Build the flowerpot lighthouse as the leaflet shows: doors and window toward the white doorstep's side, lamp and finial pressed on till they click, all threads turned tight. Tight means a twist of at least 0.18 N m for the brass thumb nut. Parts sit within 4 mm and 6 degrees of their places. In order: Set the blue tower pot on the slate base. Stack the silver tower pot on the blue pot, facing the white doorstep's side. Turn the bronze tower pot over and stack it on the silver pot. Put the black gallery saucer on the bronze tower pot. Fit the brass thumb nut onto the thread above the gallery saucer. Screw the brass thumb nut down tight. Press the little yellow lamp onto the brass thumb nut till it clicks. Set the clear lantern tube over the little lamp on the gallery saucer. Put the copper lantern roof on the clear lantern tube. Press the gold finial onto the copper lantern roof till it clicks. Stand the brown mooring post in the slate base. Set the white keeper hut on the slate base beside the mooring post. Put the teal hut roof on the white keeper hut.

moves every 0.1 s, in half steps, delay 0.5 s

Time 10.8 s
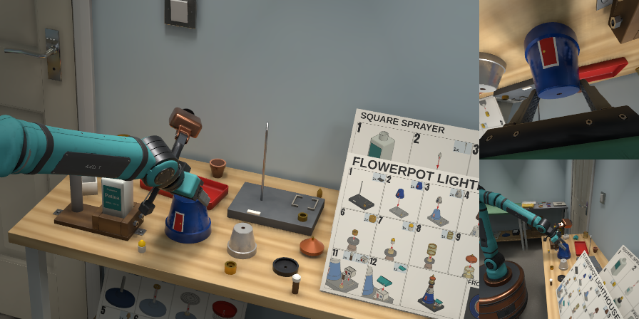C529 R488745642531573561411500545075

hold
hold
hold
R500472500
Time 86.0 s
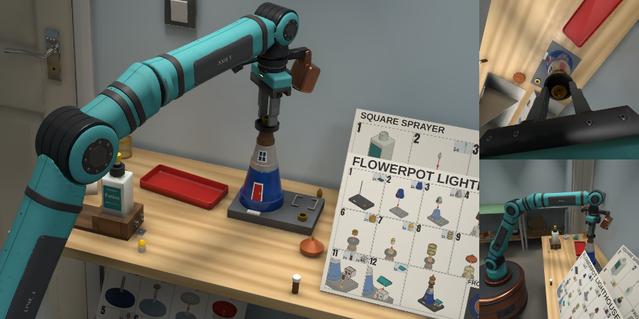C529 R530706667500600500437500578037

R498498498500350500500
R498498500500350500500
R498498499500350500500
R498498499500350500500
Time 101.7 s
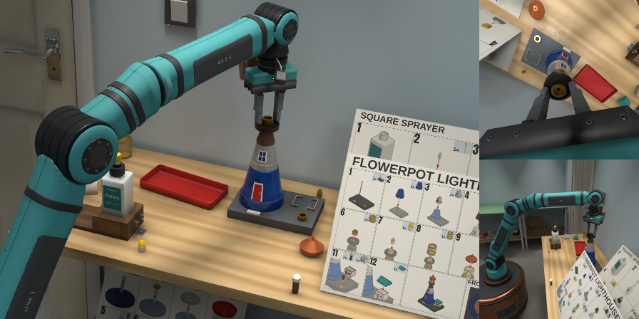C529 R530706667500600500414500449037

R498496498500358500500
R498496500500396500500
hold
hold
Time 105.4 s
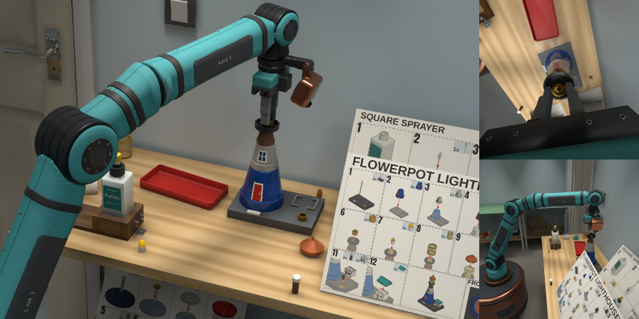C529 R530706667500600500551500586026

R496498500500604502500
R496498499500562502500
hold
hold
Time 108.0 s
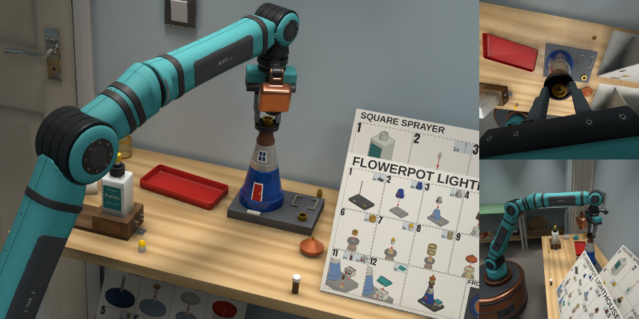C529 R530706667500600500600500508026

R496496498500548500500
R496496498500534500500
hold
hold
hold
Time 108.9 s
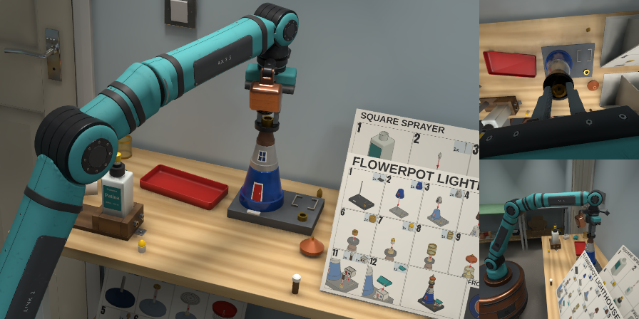C529 R530706667500600500599500485027

hold
hold
hold
hold
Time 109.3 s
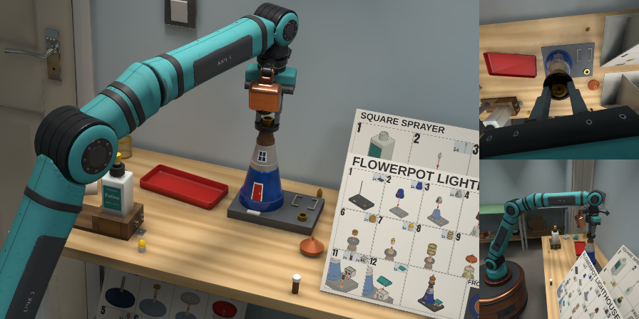C529 R530706667500600500599500484038

hold
R500498498
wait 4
R498474498
R497450496500498500504
R490426491500492500500
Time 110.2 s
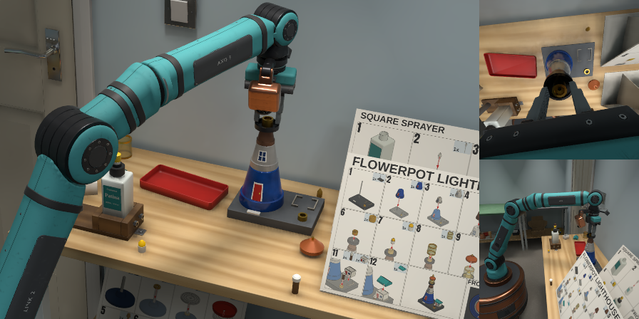C529 R530706667500600500599500483038

R483420483498486498500
R469442470496474499500
R458472459494462497500
R451500453491454495500
R448514450492452494500
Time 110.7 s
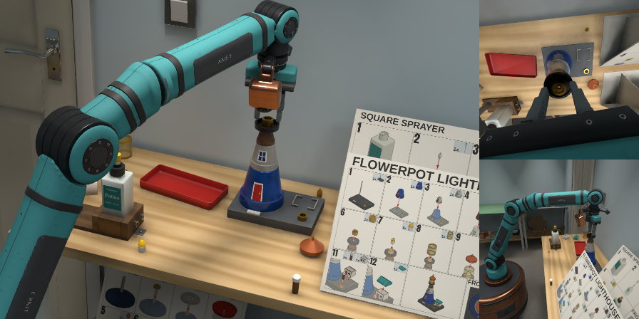C529 R530703667500600500599500483042

R447522449490450496500
R446524447490450495500
R448524447491450495500
R447524447491450494500
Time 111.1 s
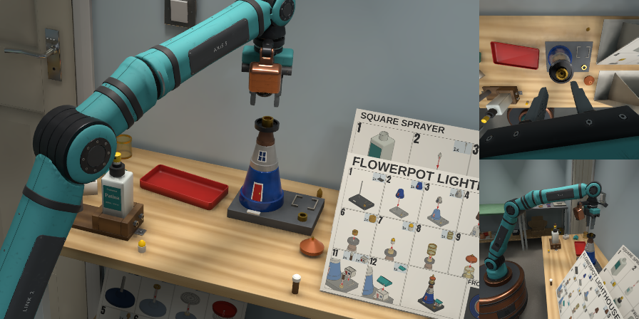C529 R527694663501600498600499495042

R447522446491448495500
R445524447491448496500
R447524449491448496500
R446524449491450495500
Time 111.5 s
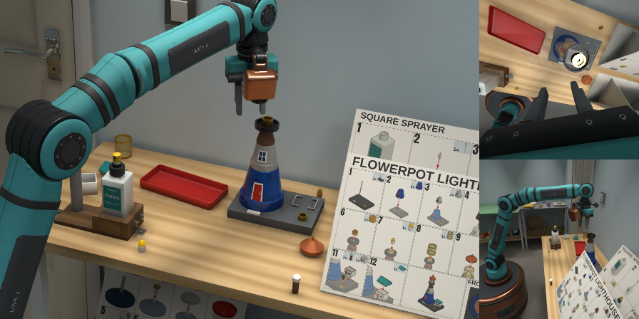C529 R519697655505600494597497522042

R448524449492450494500
R448524450492450494500
R447526451491450495500
R447526451492448494500
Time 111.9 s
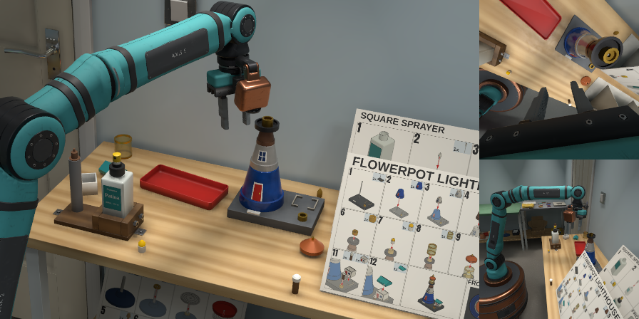C529 R511701647510599491587496549042

R447528450492448494500
R447528452494450492500
R448530455496450493500
R450530457496450493500
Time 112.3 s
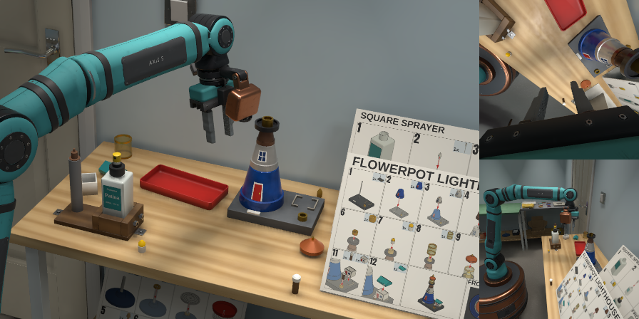C529 R502706639515598490570497571042

R450532457497448493500
R448534457497448491500
R449536459499448490500
R449538462500450490500
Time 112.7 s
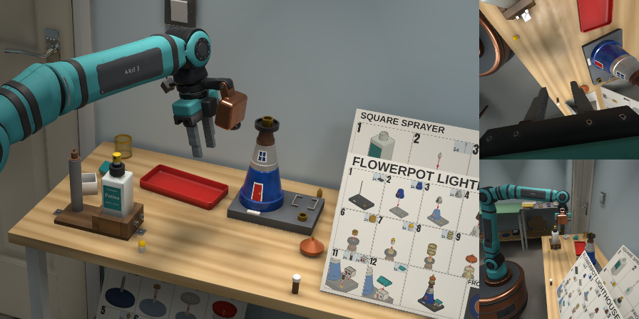C529 R493711631522597491544498590042

R449540465501450492500
R450542469501450492500
R452544472502450492500
R452546474501450490500
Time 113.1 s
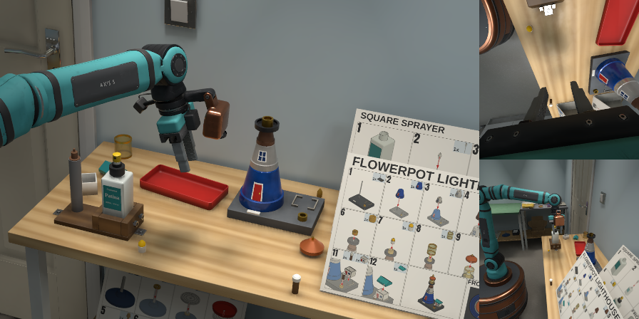C529 R486716625527596495521499598042

R453548477501448490500
R453552480502448490500
R455554483505448491500
R456556486505450491500
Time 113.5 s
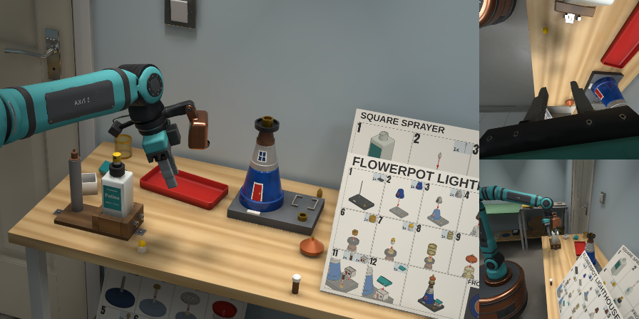C529 R479722620532595504493499600042

R457558489505450494500
R458562493504450493500
R463572498504452493500
R470582503505456494500
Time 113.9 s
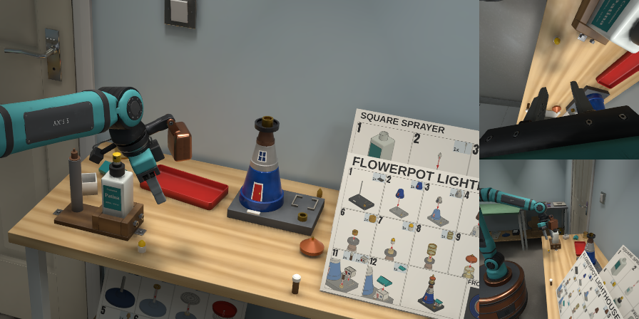C529 R470732616535593515462500592042

R484580507504468495500
R496570510
R501546507
R501524504
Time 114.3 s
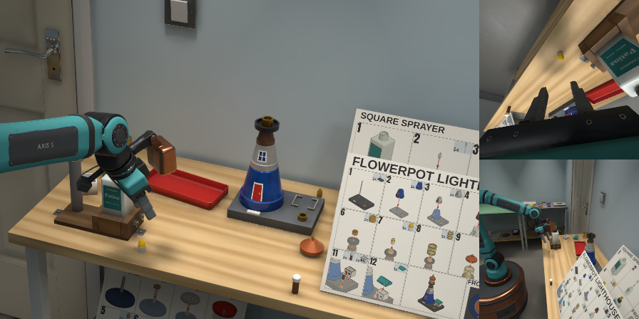C529 R464741615533591526438500578042

hold
hold
hold
hold
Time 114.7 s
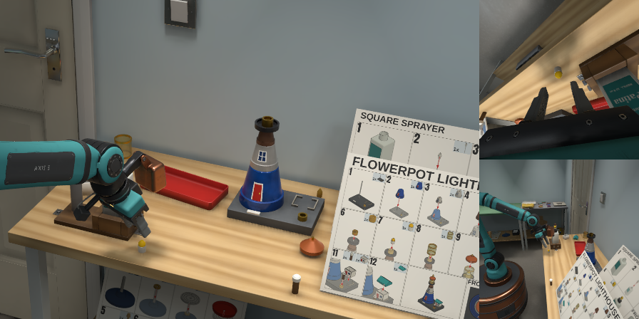C529 R461753616530589533426500567042

R504516504
R508534509
R511546512
R509544510501500499492
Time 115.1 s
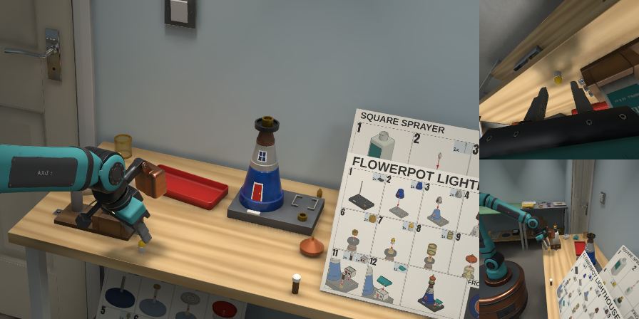C529 R462756616530589534425500566042

R507530507
hold
hold
hold
hold
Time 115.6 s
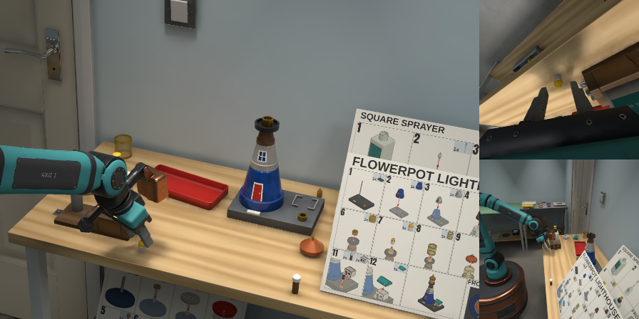C529 R463761618530589533425500566042

R499498499500500500466
hold
hold
hold
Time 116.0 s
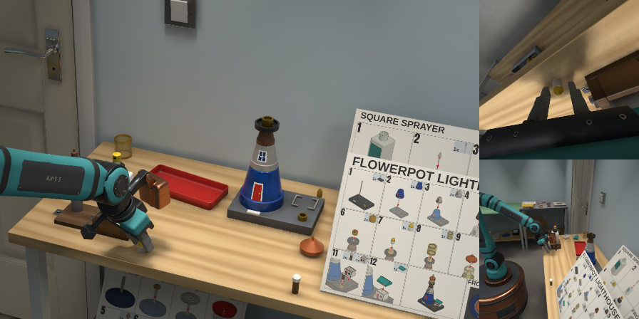C529 R464764619530589534425500566034

hold
hold
R499474499
R501448499
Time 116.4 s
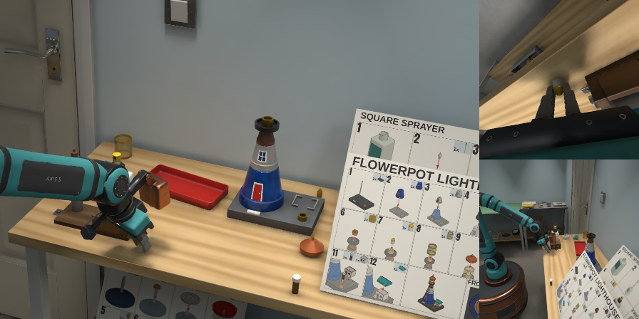C529 R464764619530589534425500566016

R510414499
R521394500500498500500
R537378502
R551370506500498500500
R561368516500498500500
R572372525500498500500
R580380537500498500500
